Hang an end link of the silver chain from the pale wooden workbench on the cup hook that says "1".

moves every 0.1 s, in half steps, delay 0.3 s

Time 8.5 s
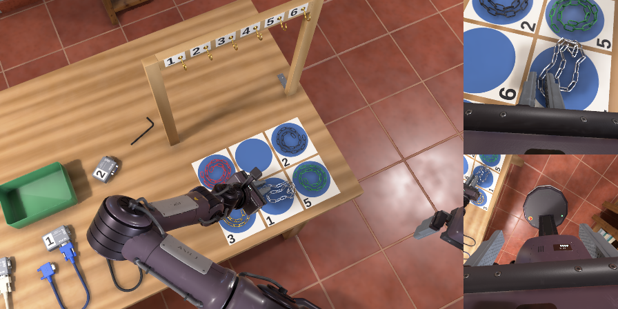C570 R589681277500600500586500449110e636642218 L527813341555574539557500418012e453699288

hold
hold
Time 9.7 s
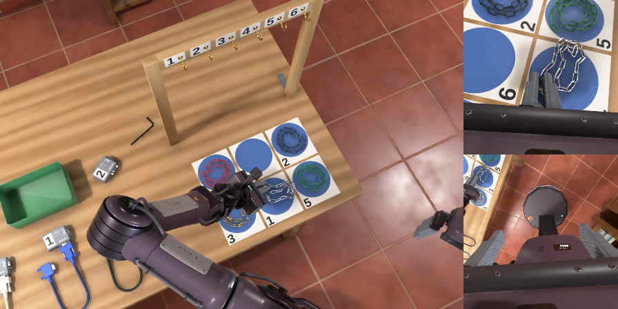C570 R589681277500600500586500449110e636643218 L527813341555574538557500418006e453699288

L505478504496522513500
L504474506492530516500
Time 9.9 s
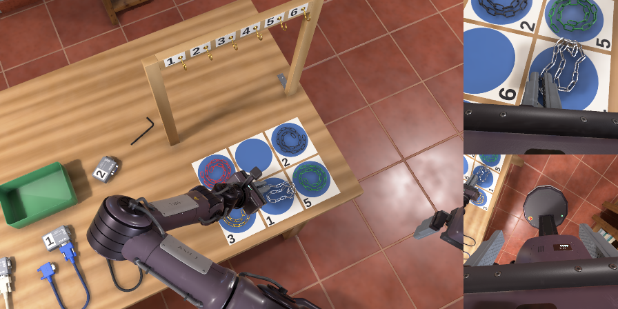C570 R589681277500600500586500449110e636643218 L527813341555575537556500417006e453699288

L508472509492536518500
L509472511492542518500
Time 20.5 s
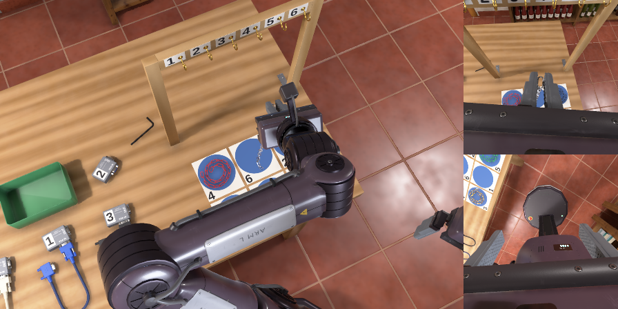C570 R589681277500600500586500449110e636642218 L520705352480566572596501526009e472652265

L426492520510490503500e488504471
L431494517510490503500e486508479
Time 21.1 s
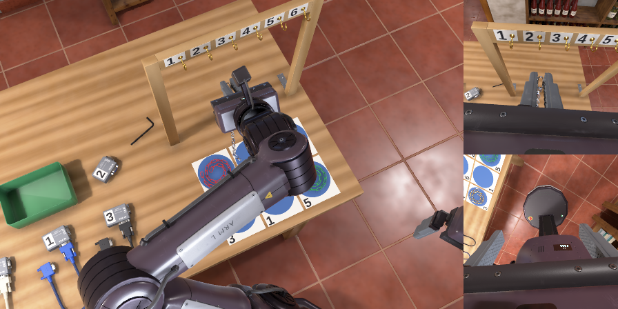C570 R589681277500600500586500449110e636642218 L497699360468557576592500538009e466656258

L473496504504496501500
L481496500502496501500
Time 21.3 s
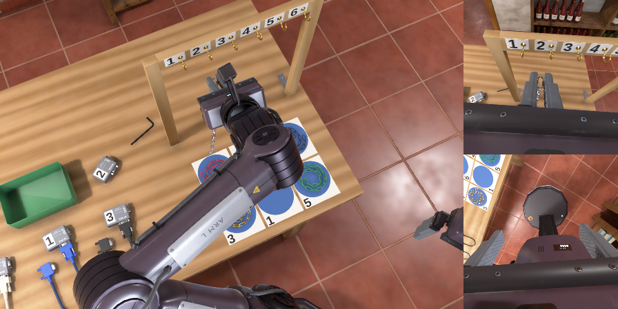C570 R589681277500600500586500449110e636642218 L491699363465556576591501541009e464658258

L490498499502498501500
hold
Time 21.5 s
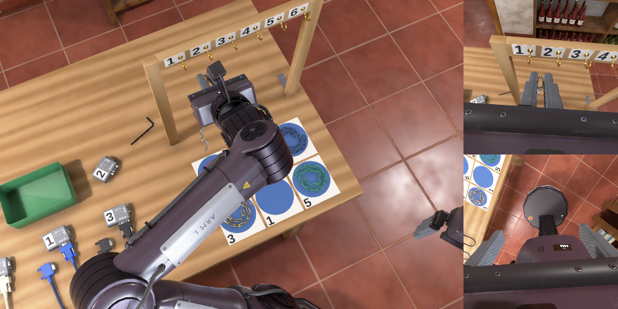C570 R589681277500600500586500449110e636642218 L487699364464554576591500543009e462659257

L501498498
hold
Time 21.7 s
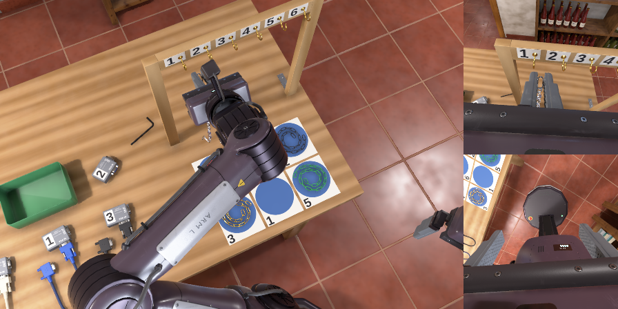C570 R589681277500600500586500449110e636642218 L484699365463553576590500544009e462660257

hold
hold
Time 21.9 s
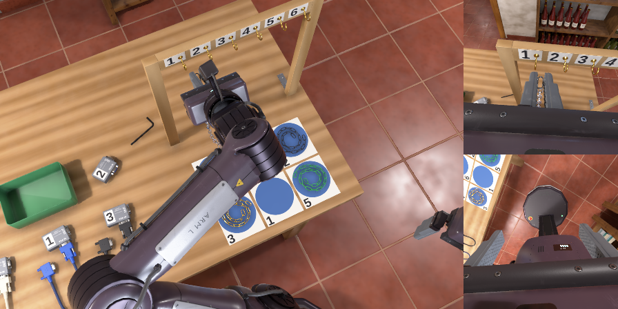C570 R589681277500600500586500449110e636642218 L484699365463553576590500544009e462660257

hold
hold
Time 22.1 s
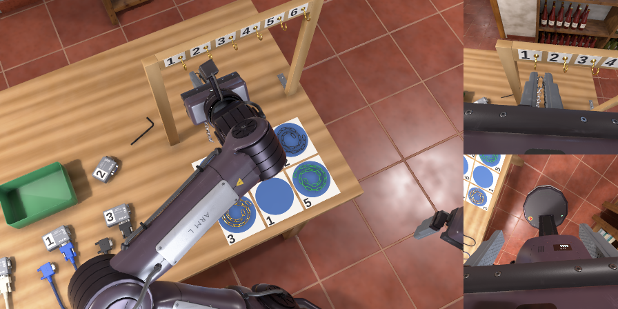C570 R589681277500600500586500449110e636642218 L484699365463553576590500544009e462660257

hold
hold
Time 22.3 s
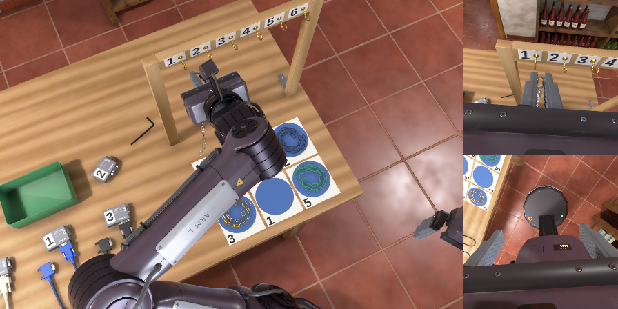C570 R589681277500600500586500449110e636642218 L484699365463553576590500544009e462660257

hold
hold
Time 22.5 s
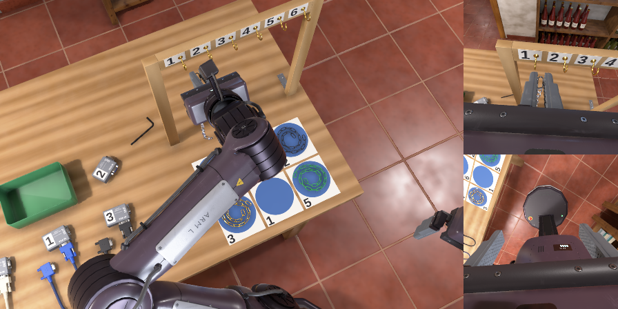C570 R589681277500600500586500449110e636642218 L484699365463553576590500544009e462660257

hold
hold
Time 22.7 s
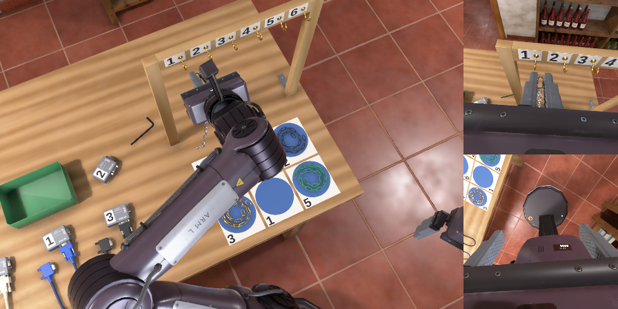C570 R589681277500600500586500449110e636642218 L484699365463553576590500544009e462660257

hold
hold
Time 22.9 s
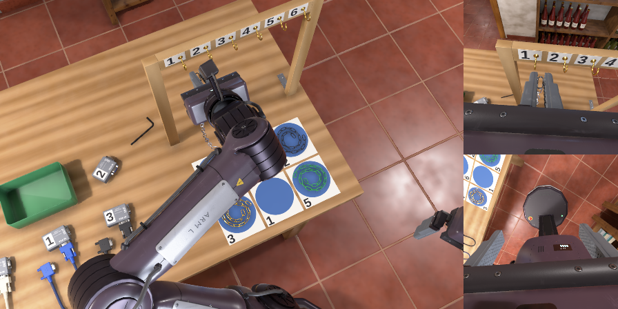C570 R589681277500600500586500449110e636642218 L484699365463553576590500544009e462660257

hold
hold
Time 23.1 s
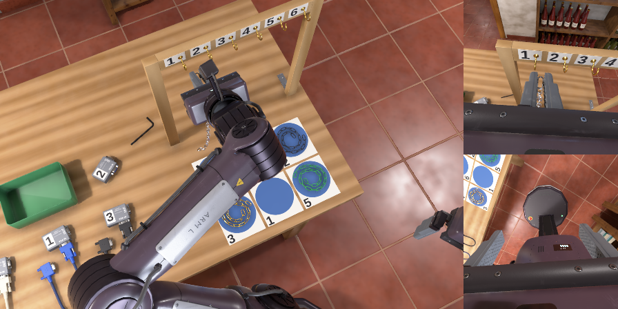C570 R589681277500600500586500449110e636642218 L484699365463553576590500544009e462660257

hold
hold
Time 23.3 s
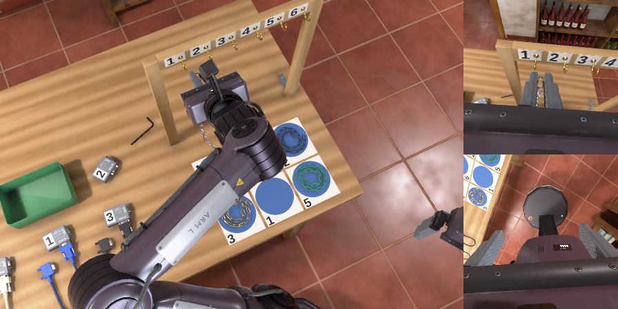C570 R589681277500600500586500449110e636642218 L484699365463553576590500544009e462660257

hold
hold
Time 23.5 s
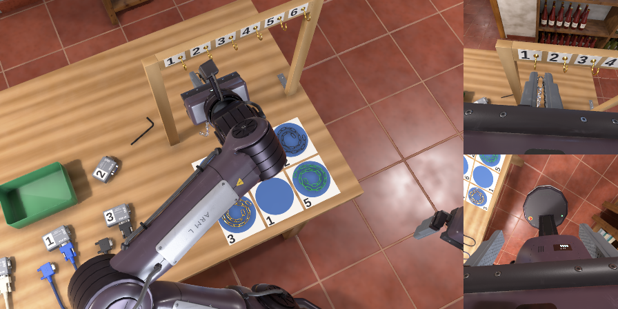C570 R589681277500600500586500449110e636642218 L484699365463553576590500544009e462660257

hold
hold
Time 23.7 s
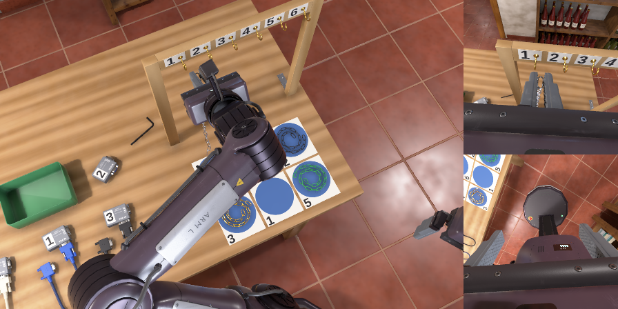C570 R589681277500600500586500449110e636642218 L484699365463553576590500544009e462660257

hold
hold
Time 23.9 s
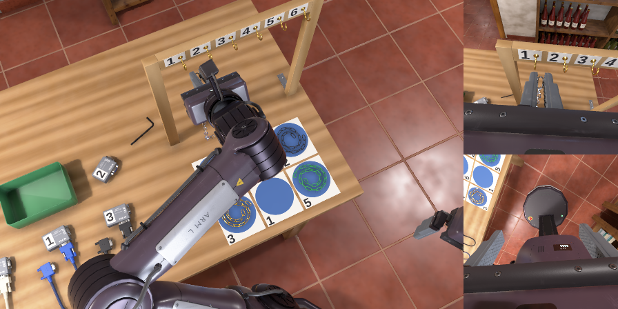C570 R589681277500600500586500449110e636642218 L484699365463553576590500544009e462660257

hold
hold
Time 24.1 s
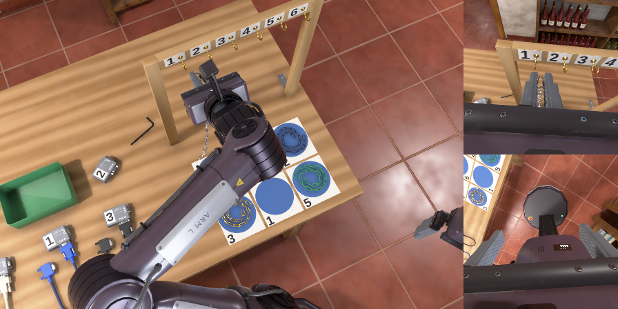C570 R589681277500600500586500449110e636642218 L484699365463553576590500544009e462660257

hold
hold
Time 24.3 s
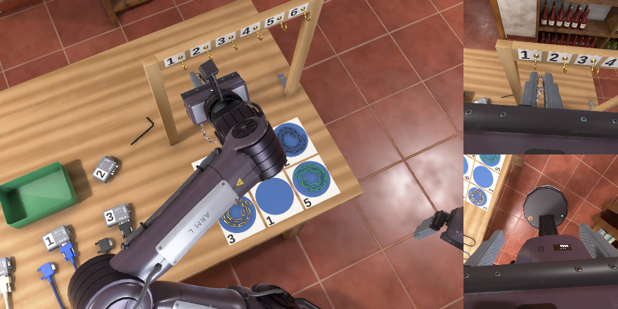C570 R589681277500600500586500449110e636642218 L484699365463553576590500544009e462660257

hold
hold
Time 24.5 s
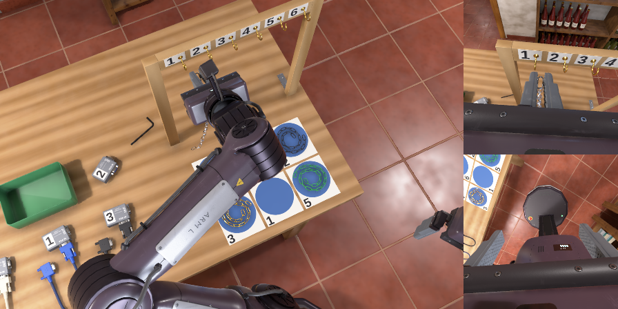C570 R589681277500600500586500449110e636642218 L484699365463553576590500544009e462660257

hold
hold
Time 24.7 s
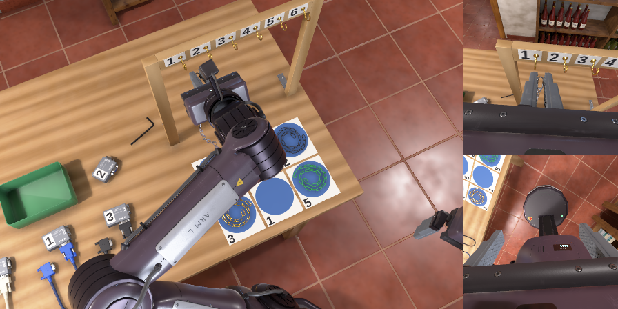C570 R589681277500600500586500449110e636642218 L484699365463553576590500544009e462660257

hold
hold
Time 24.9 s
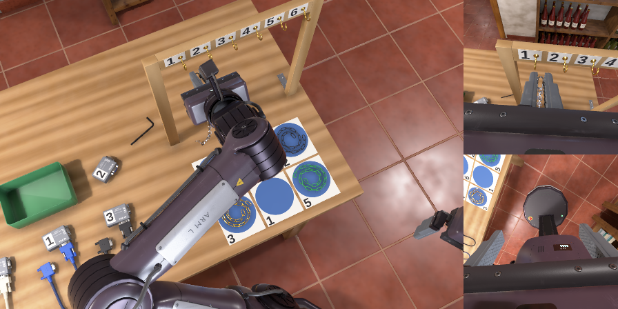C570 R589681277500600500586500449110e636642218 L484699365463553576590500544009e462660257

hold
hold
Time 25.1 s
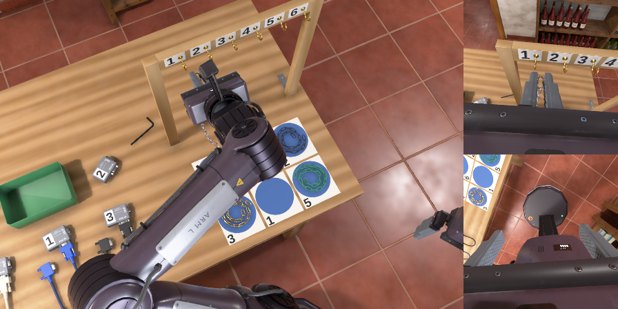C570 R589681277500600500586500449110e636642218 L484699365463553576590500544009e462660257

hold
hold
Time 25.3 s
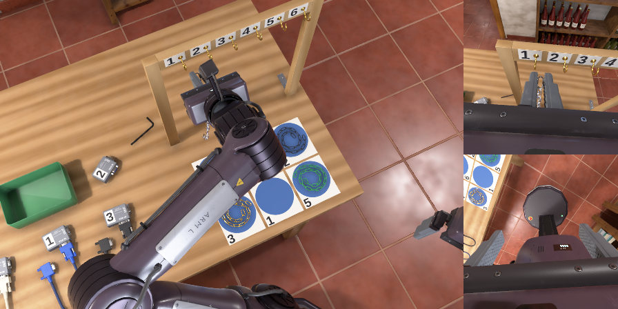C570 R589681277500600500586500449110e636642218 L484699365463553576590500544009e462660257

hold
hold
